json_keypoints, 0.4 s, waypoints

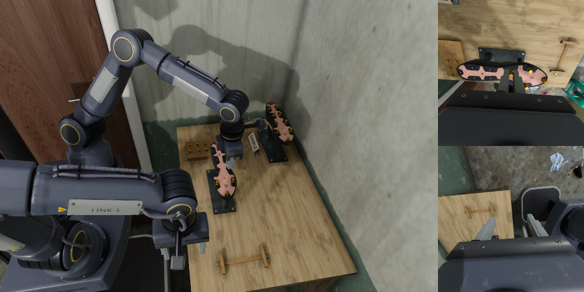R 356 -258 230, 0 0 -100, -100 0 0, 70. L 519 26 191, 0 0 -100, 0 -100 0, 8. Base. Camera 379 -559 869, 12 70 -71, 99 -16 1
{"right": {"points": [356.0, -257.4, 350.3, 400.9, -257.7, 230.3, 311.1, -257.8, 230.3]}, "left": {"points": [518.5, 26.2, 311.3, 518.6, 11.8, 191.3, 518.5, 40.2, 191.3]}, "base": [0.0, 0.0, 0.000]}

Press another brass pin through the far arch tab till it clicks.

{"right": {"points": [356.0, -257.3, 350.3, 400.9, -257.7, 230.3, 311.1, -257.8, 230.3]}, "left": {"points": [517.4, 26.0, 297.6, 517.7, 15.6, 177.6, 517.6, 36.0, 177.6]}, "base": [0.2, 0.0, 0.000]}
